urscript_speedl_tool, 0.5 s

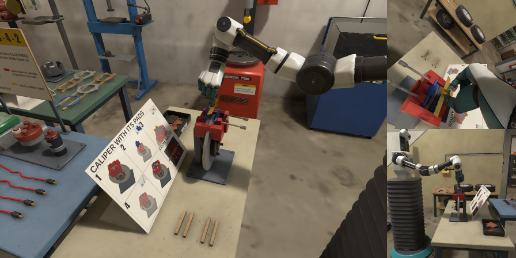R 51 413 706, -13 99 4, -33 0 -94, 3, tips 15 34 124, 16 59 125, 7 45 62, -10 43 56, -22 42 51. Base. Camera 1490, -2 60 80, 100 4 0

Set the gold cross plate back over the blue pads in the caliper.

speedl(in_tool([0.001, 0.000, 0.043, 0.00, -0.11, 0.02]), a=5)
rq_move(254)
set_thumb([0.000, 0.000, 0.000])
set_index([0.000, 0.000, 0.000])
set_middle([0.000, 0.000, 0.000])
set_ring([0.000, 0.000, 0.000])
set_little([0.000, 0.000, 0.000])
set_base([0.000, 0.000, 0.000])
